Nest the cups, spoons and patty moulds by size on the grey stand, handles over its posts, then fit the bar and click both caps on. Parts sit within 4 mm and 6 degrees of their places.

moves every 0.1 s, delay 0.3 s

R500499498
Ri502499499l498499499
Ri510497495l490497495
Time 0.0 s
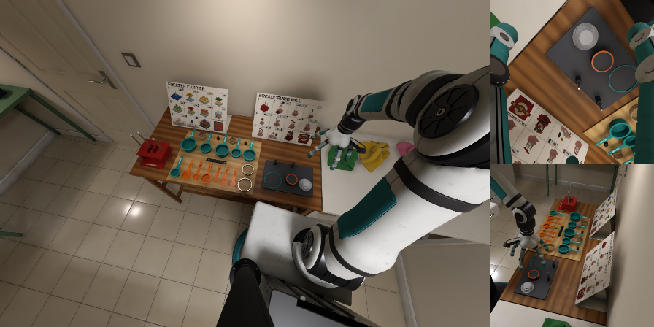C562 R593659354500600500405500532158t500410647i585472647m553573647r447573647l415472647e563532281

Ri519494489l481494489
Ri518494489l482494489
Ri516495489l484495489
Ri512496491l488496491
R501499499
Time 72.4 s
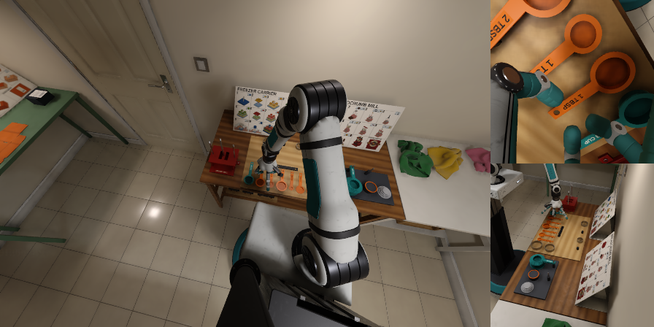C562 R526722358501600500403501525029t500474632i612464630m512517631r488517631l389464630e536564321

R476506503500497501500
R486507502
R494506499500499501500
R498502499
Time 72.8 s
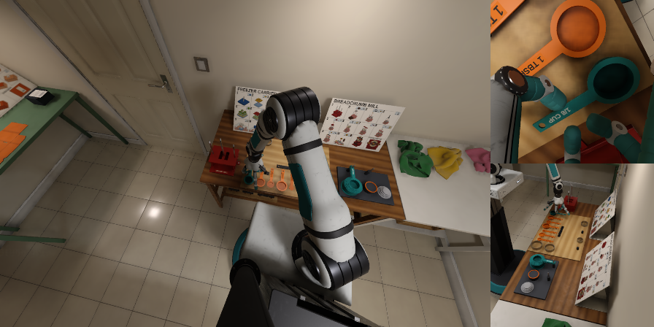C562 R509725361501600500402501520029t500477633i613463629m513518633r487518632l388464630e525569321

hold
hold
hold
hold
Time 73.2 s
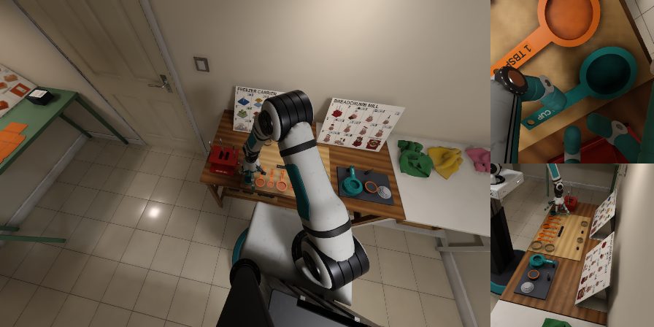C562 R506727361500600500402500519029t500477633i613463629m514518633r487518632l387463629e523571322

hold
R502499499
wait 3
R501503499
R501508500501500500500
R501510500
R501509500
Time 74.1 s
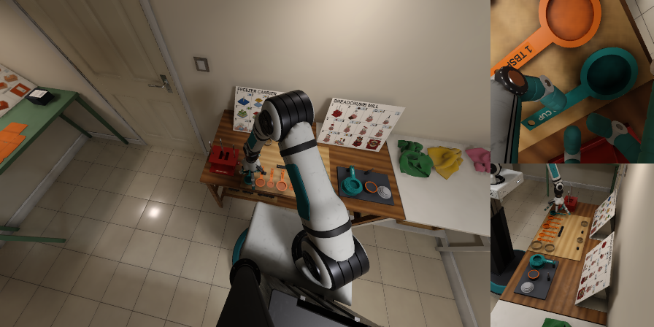C562 R507727361500600500402500519029t500477633i613463629m514518633r487518632l387463629e523571322

R501507499
R501507499
R501505499
R501504499
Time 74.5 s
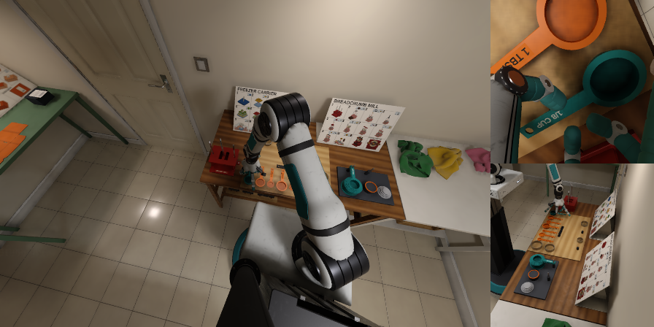C562 R507731362500600500402500519029t500477633i613463629m514518633r487518632l387463629e522575324

hold
R500500499
R500499499
hold
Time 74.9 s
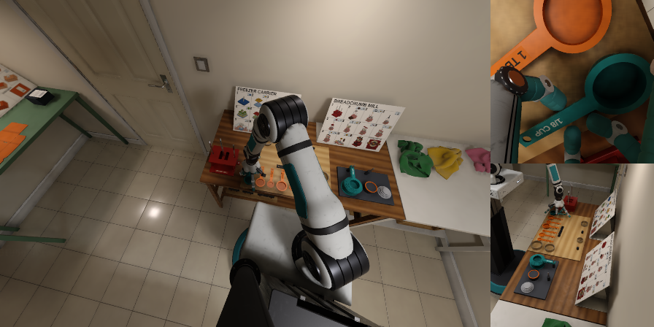C562 R507734362500600500402500519029t500477633i613463629m514518633r487518632l387463629e522577325

Rt500502500m499499500r501499500
Rt500505500m497496500r503496500
Rt500505500
Rt500505500m497496500r503496500
Rt500501499m499499499r500499499
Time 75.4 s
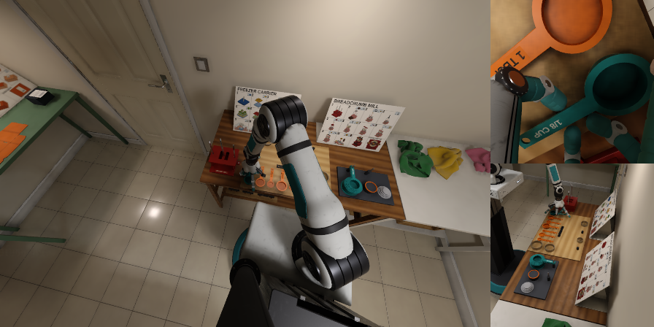C562 R507734362500600500402500519028t500478633i613463629m513518633r487518632l387463629e522577325

Rt500503498i498501502m498497498r501498498l502501502
Rt500503498i495502505m498497498r501498498l505502505
Ri494502505l507502506
Ri494502505l507502506
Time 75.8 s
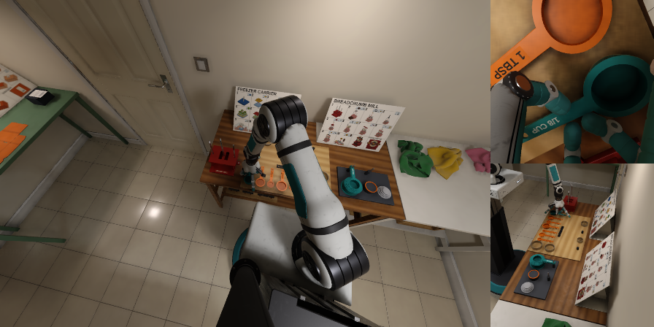C562 R507734362500600500402500519018t500483632i613463629m510514632r490514632l387463629e522577325

Ri495502504
Ri494502505l504502503
Ri494502504l502501502
R501498499
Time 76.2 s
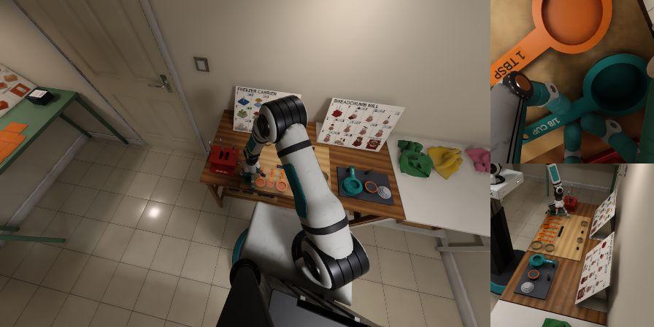C562 R507734362500600500402500519017t500484632i606465635m510513632r490514632l394465635e522577325

R501495499i499500500r501497499l503501502
R502490499i497501501l501500501
R507484498i496502502l501500501
R515480497500500499500
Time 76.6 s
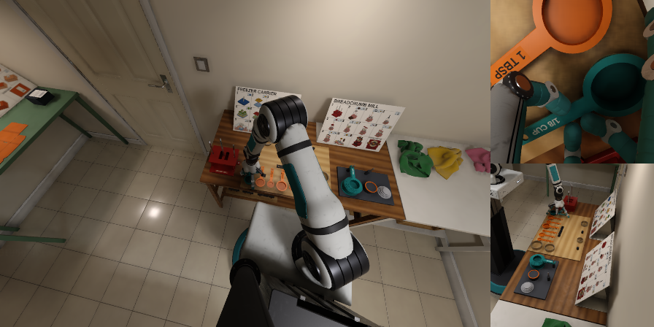C562 R507734362500600500402500519017t500484632i599467640m510513632r490514631l396467637e522577325

R528482497l499500499
R540486496
R550491496
R554493495500500499500
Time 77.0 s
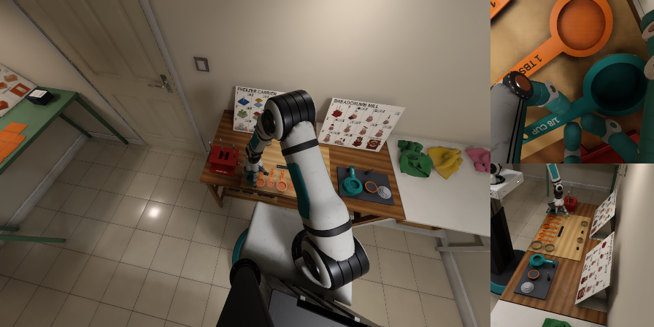C562 R511727361501600501402500519017t500484632i596469641m510513632r490514632l398467638e525572323

R556494495
R556494495
R556494495500500499500
R556494494499500498500
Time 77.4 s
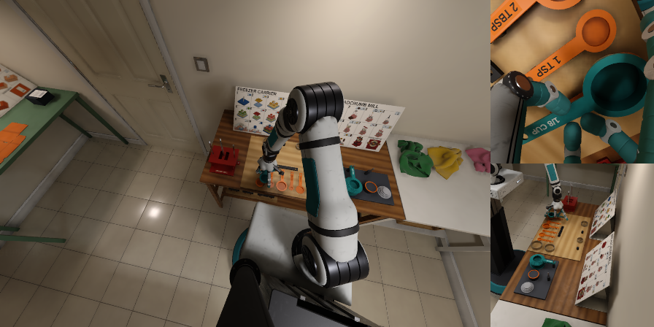C562 R532724360501600500402501519017t500484632i596469641m510513632r490514632l400468640e537566323

R555494495
R555494495
R556495495500500499500
R556495495
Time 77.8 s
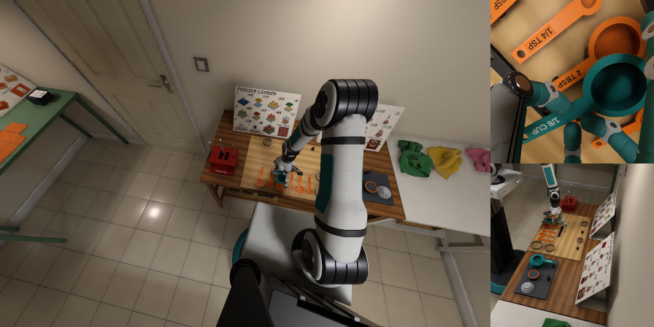C562 R556722358502600500402502519017t500484632i596469641m510513632r490514632l400468640e552564323

R556494495500500498500
R556494495
R556494495
R556494495
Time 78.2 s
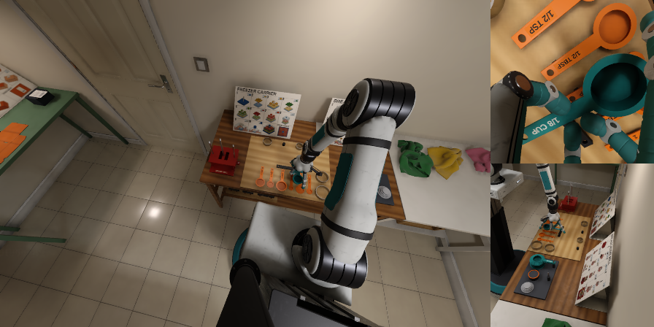C562 R580720356502600500402502519017t500484632i596469641m510513632r490514632l400468640e567562320

R556494496500500498500
R555494495
R555494495t500503497m499499499r500497499
R556494495
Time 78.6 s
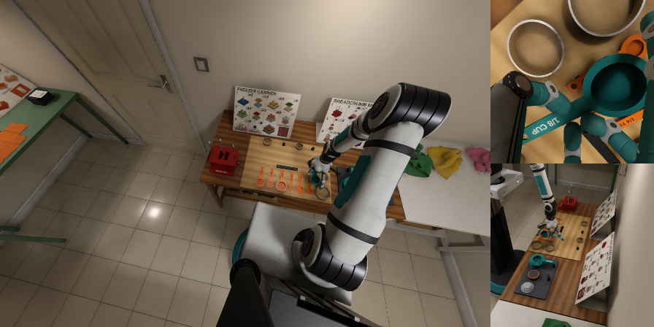C562 R604718354504600500402504519017t500484632i596469641m510513632r490514632l400468640e581563315

R556494495499500499500
R555495495
R553495496500500498500
R549495496
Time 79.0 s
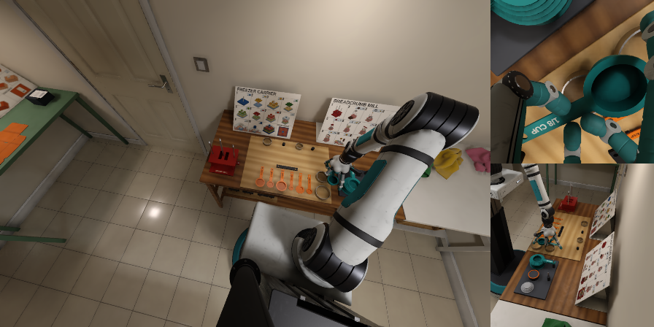C562 R628715352505600499402505519017t500484632i596469641m509513632r490514632l400468640e593565310

R541496496
R533499497500500499500
R522502498
R512504498t500503498m500498499
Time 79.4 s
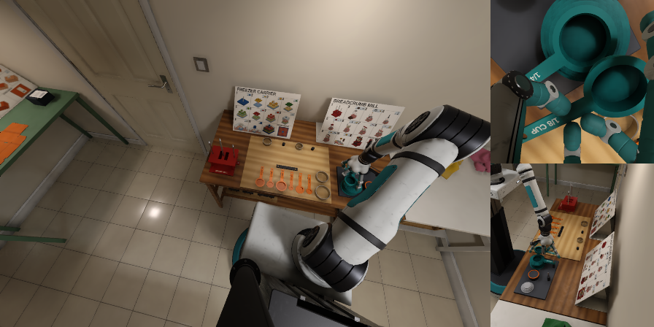C562 R650714351506600499402506519017t500484632i596469641m509514632r490514632l400468640e602570306

R504503499500500499500
hold
hold
hold
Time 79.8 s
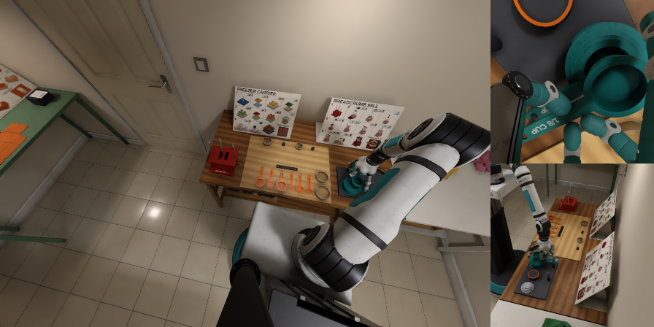C562 R658715350506600499402506519017t500484632i596469641m509513632r490514632l400468640e607574305

R500499499
hold
R499500498501499500500
R499502498501498500500
R499502498502498499500
R499502498502498499500
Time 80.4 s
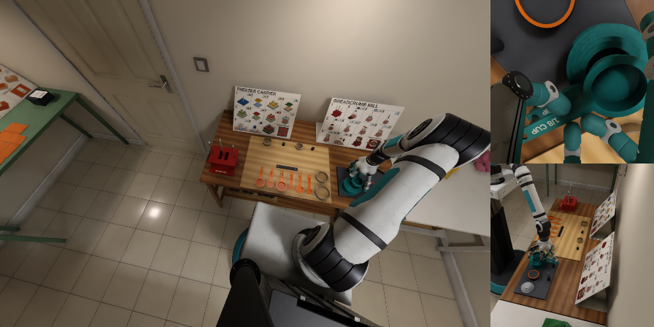C562 R659715350507600499402507519017t500484632i596469641m509513632r490514632l400468640e607574305

R499503498m501498500r500496498
R500504499
R500505499
R499507499
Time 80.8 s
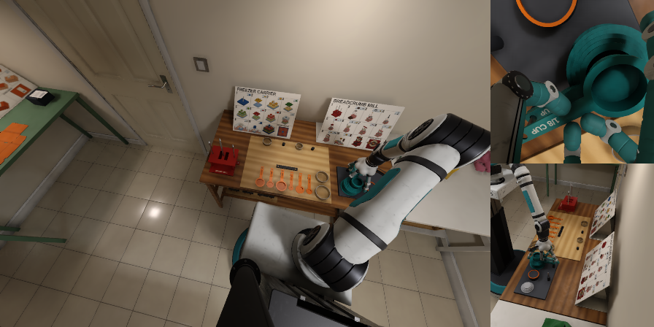C562 R658716349508600501402507516017t500484632i596469641m509513632r490514632l400468640e608574304

R499508499
R499508499
R500508499
R500506499
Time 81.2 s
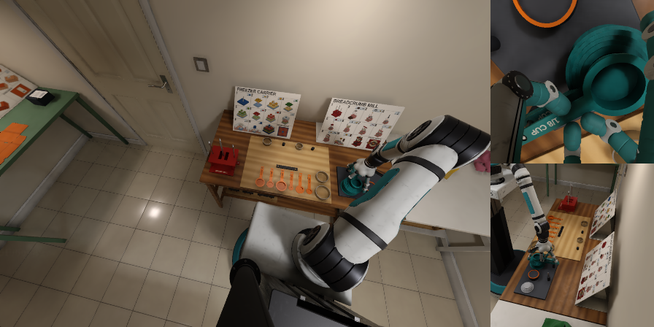C562 R658719349508600502402507516017t500484632i596469641m510513633r490514632l400468640e608576305

R500504500
R499502500
R499501499
hold
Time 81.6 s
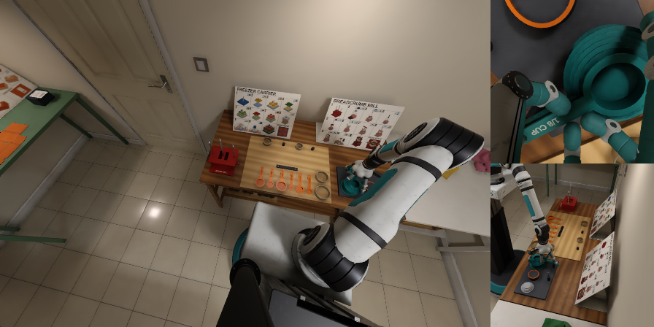C562 R658723349508600501402507516017t500484632i596469641m510513633r490514632l400468640e609579306

hold
Rt500502499m500499500r500498499l498499499
Rt500501500m500500501r500500501l499500500
Rt500499500m500501500r500501500
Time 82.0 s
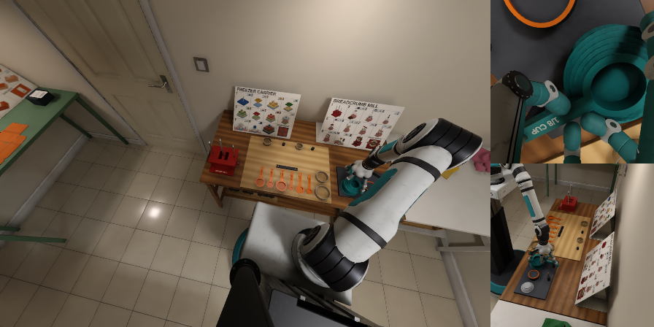C562 R659724349508600502402507516017t500483632i596469641m510513632r490513632l400468640e609579306

Rm501501500r499501500
Rt500498500m501502500r499502500
Rt500498500m502502501
Rt500496500m504505501r498503500
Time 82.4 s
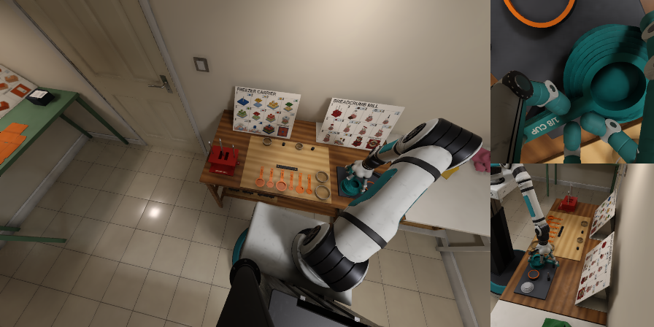C562 R658724349508600502402507516017t500483633i596469641m510513632r490513632l400468640e609579306

Rm504505501
Rm504505501r498502500
Ri506498497m502503500l495498496
Ri511496493m500501500r499501500l494498496
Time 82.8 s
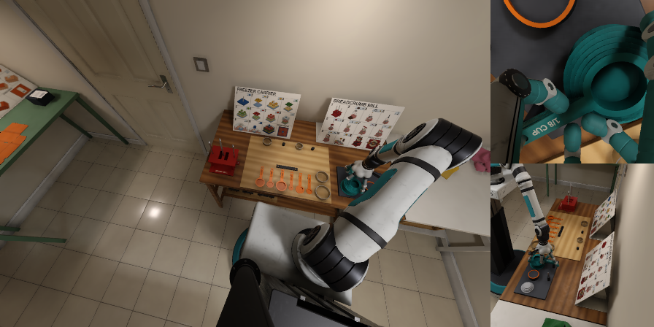C562 R658724349508600502402507516022t500480632i596469641m511514632r489515632l401468641e609579306

Ri512496492m499500500l489496492
R499497499t500499500i509497492l491497493
R499492499i506498494l495498496
R493489500i503499497l496498496
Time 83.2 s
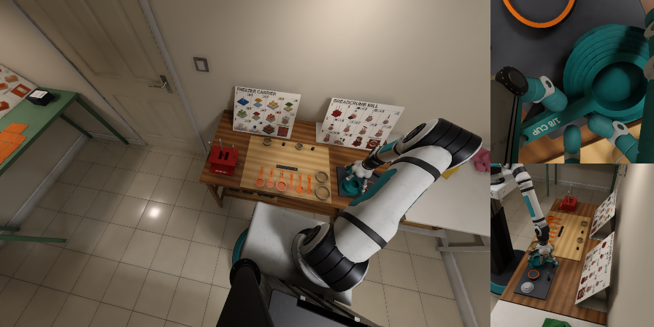C562 R658724349508600502402507516029t500478632i601467638m514519632r487517632l400468640e609579306

R484488500500500501500l496498496
R472492500l496499496
R461497501500500501500
R453501501i504499496
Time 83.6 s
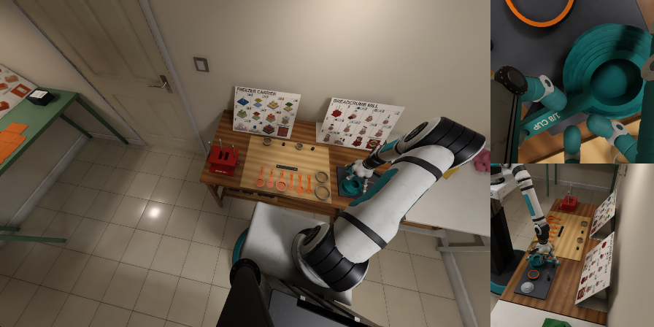C562 R657721349508600502402507516029t500477632i608465633m513519633r487518632l391465633e608577306

R449501501500500501500
R447502500
R447502500500501501500i502499498
R447503500500501502500
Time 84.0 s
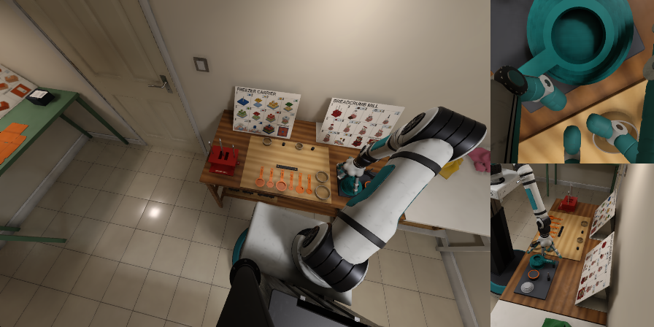C562 R642720350507600501401506516029t500477632i609465632m513519633r487518632l388464629e602571308

R447503501
R447503500i504499496
R447502500500500502500
R447502500
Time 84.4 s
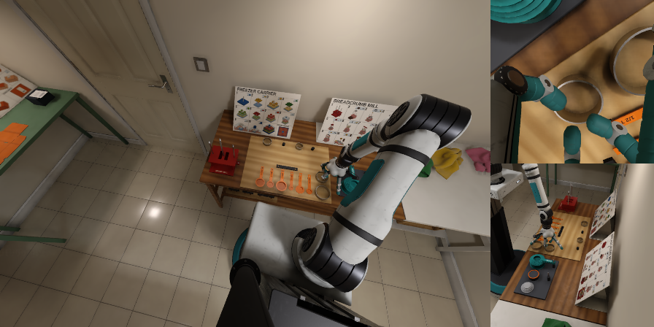C562 R620721351505600501402505517029t500477632i609465632m513519633r487518632l387464629e592567312

R447503500500501502500i502499498
R447503500
R447503501
R448503500499500502500i504499496
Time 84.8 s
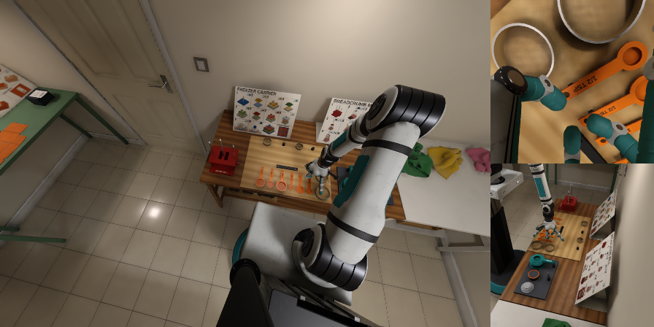C562 R597723351504600501402504517029t500477632i610465632m513519633r487518632l387464629e580565317

R451502500
R457503500500501502500
R464504499
R474505499i504498496
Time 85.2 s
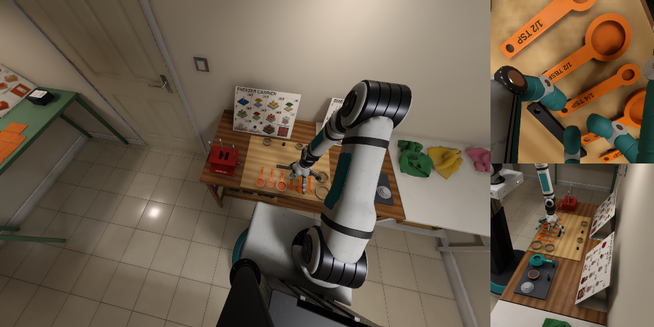C562 R574724352503600500402502518029t500477632i610465632m513519633r487518632l387464629e566564321

R485506499500500501500
R493506499i503499497
Ri501500499
hold
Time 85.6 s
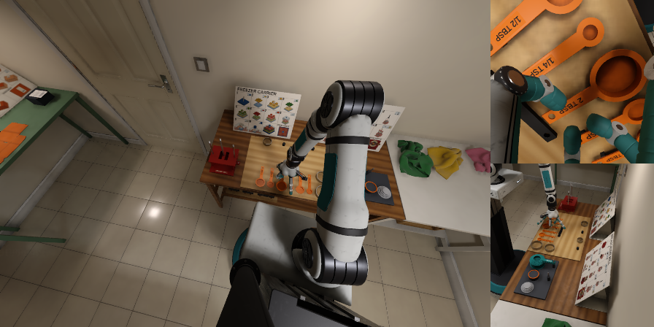C562 R558726353501600500402501519029t500477632i611464631m513519633r487518632l387464629e556565324

hold
R500504500500501501500
R500510501i502499498
R500511500500500501500
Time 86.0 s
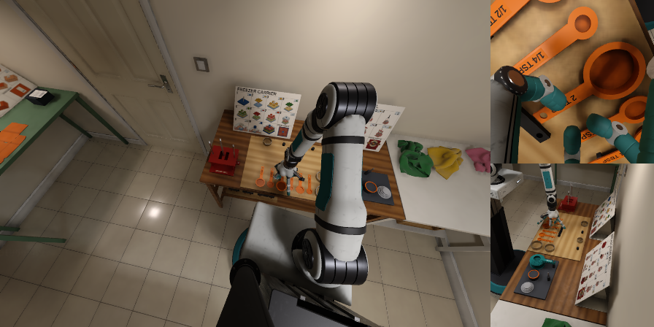C562 R556728353501600500402501519029t500477632i612464630m513519633r487518632l387464629e555567325

R500509499
R500508498i500500499
R501507499
R501505499i501500499
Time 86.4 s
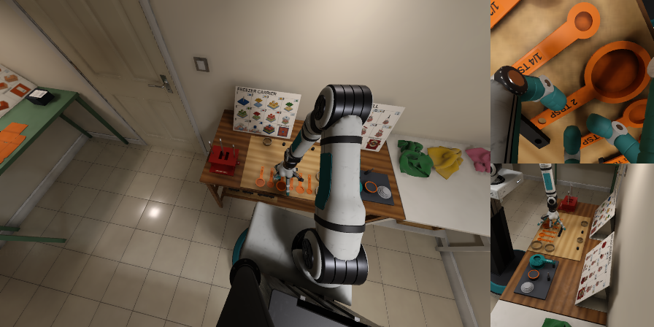C562 R556731353500600500402500520029t500477632i612464630m513519633r487518632l387464629e555570327

R501504499i502499498
Ri502499498
Ri503499497
hold
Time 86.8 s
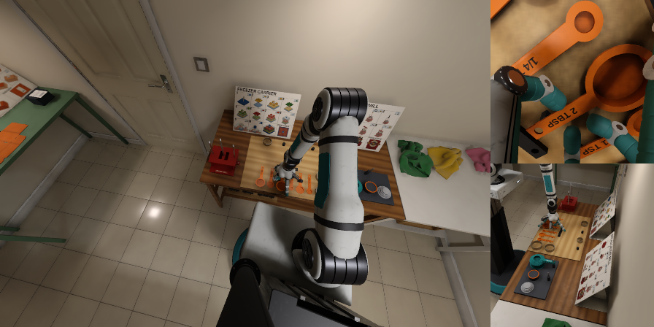C562 R556735353499600500402499519029t500477632i610464632m513519633r487518632l387464629e555573328

hold
Rt500503500i502499498m498497500r502498500
Rt500505500m497496500r503497500
Rm497496500r502496500
Rt500505500m497496500r502496500
Rt500501499i501500499m499499499r500499499
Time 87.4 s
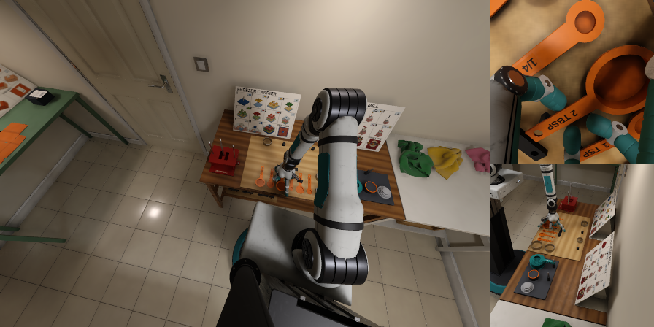C562 R556735353499600500402499519028t500478632i611464631m513518633r487518632l387464629e555574329

Rt500503498i498501502m498497498r502498499l504501504
Ri495502504l506502505
Ri494502505r502498499l506502505
Ri495502504l506502505
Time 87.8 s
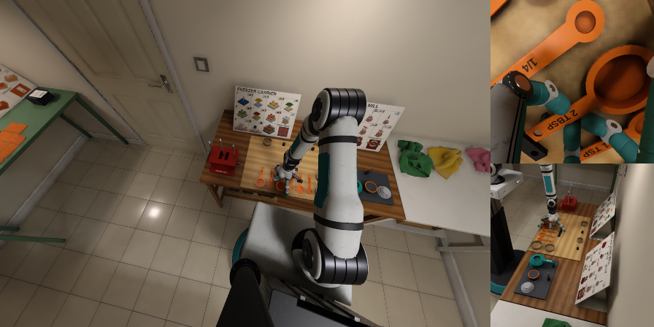C562 R556735353499600500402499519018t500483632i612463630m510514633r490514632l387464629e555574328

Ri498501502l506502505
Rl506502504
Ri501500499r501498498l506502504
Rl505501503
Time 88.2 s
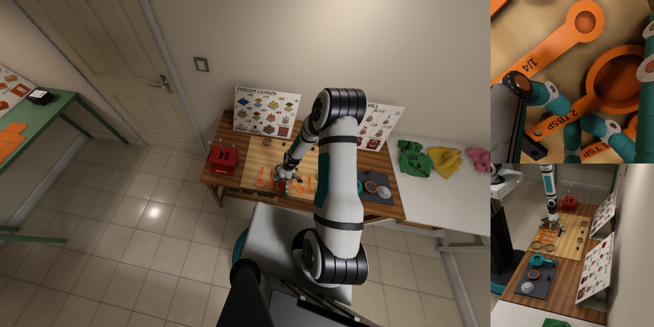C562 R556735353499600500402499519017t500484631i603467638m509513632r491513632l394466635e555574329

Ri499500500l506502503
R500497499i497501502r501497498
R500494499i495501503l504501502
R503488499
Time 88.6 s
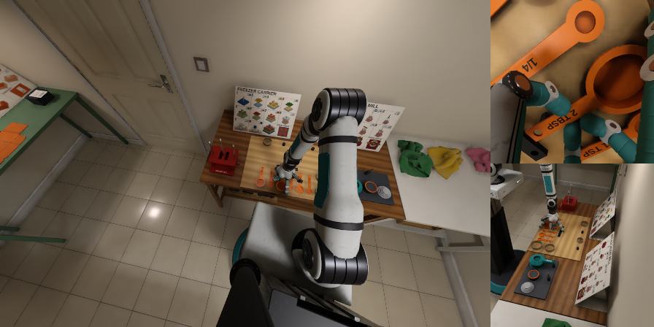C562 R556735353499600500402499519017t500484631i602467638m509513632r491513632l401468640e555574329

R509482499
R520480498i497501502r501498499
R532483498500500499500
R543487499
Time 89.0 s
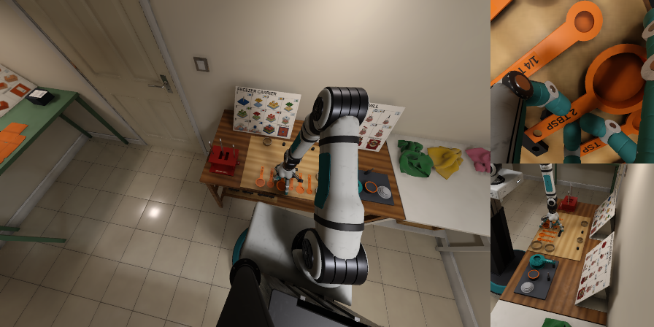C562 R556733353499600500402499519016t500484632i598468641m509513632r491513631l406469642e555571327

R549490498
R552491498500500499500
R553492498
R553493498
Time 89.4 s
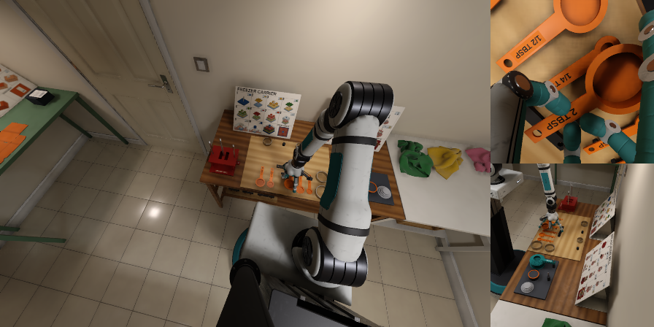C562 R569726353500600500402500519016t500484632i595469642m509513632r491513631l406469643e564566323

R553493498500500498500
R552492498t500503499m500498500
R552492498
R553493497499500499500
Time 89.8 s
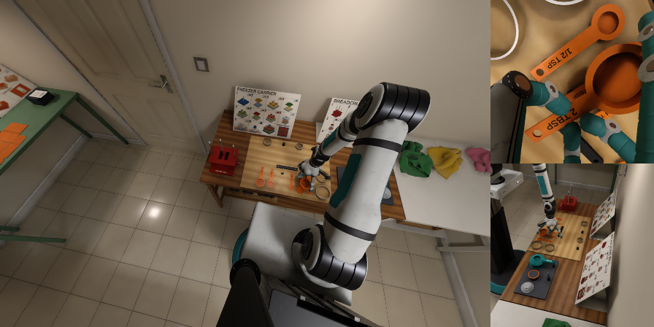C562 R591723352501600500402501519016t500484632i595469643m509513632r491513631l406469643e578565318

R553493497
R552492498500500498500
R552492498
R552492498
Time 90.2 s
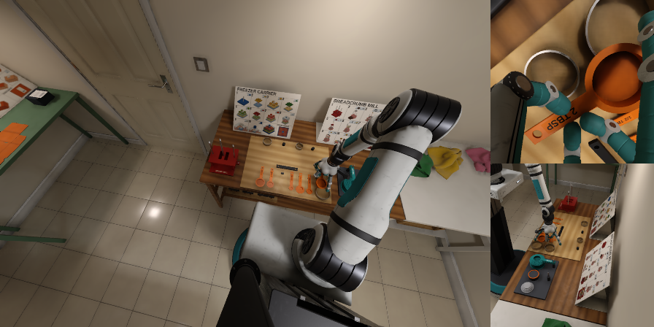C562 R613720352502600500402502519016t500484633i595469643m509513632r491513631l406469643e589566313

R552492498500500499500
R552492499500500498500
R552493498t500504497m500498499r500497499
R551493498
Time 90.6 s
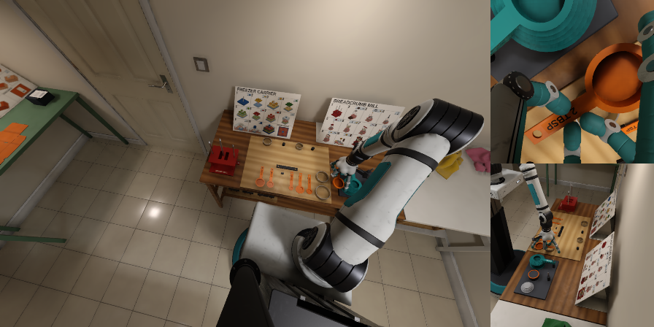C562 R636717351503600500402503519016t500484633i595469643m509513633r491513631l406469643e599568308

R551492498500500499500
R551492499500500498500
R549493498
R543497498
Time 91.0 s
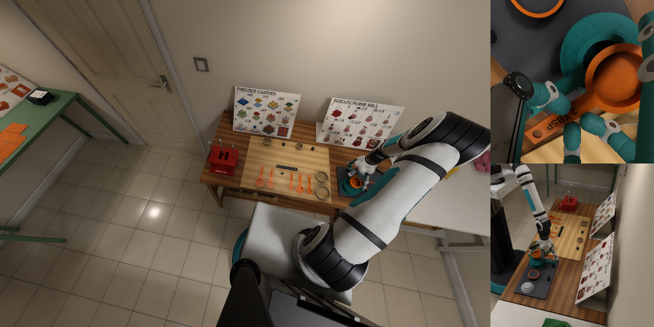C562 R658714350504600499402504519016t500484633i595469643m509513632r491512631l406469643e608574304

R535501499500500499500
R523505499500500498500
R512508499
R504507499
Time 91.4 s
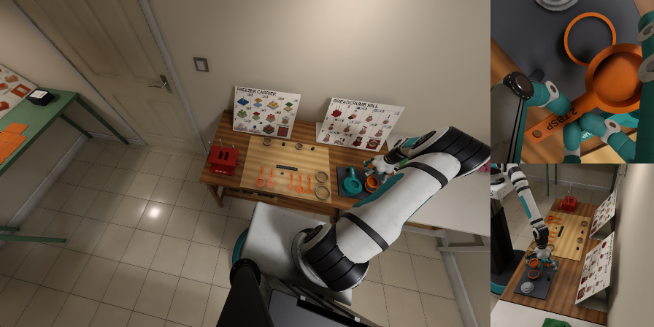C562 R679712350505600499402505519016t500484633i595469643m509513632r491512631l406469643e615583302

hold
hold
R498499500
hold
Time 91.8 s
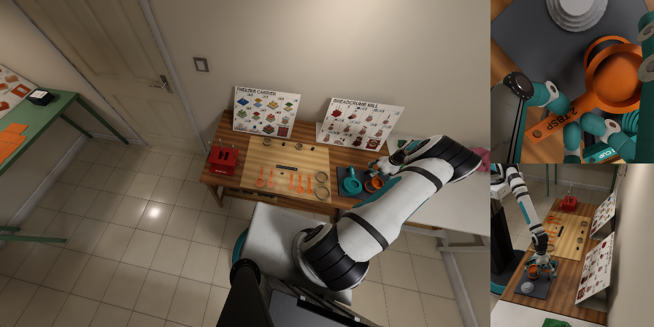C562 R686715349507600499402507519016t500484633i595469643m509513632r491512631l406469643e618589301

hold
hold
R498499499
R497499499
